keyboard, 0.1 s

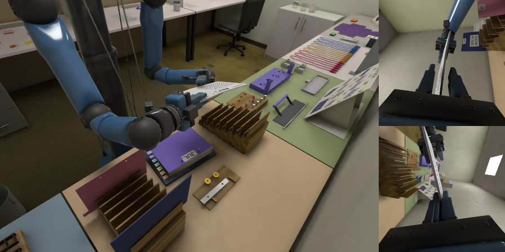R 53 348 494, 62 9 78, -21 -94 27, 8. L 60 395 631, -21 -33 -92, 17 92 -36, 32. Base. Camera 656, 3 68 73, 100 -5 0

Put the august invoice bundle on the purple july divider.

R> x8 L> x32
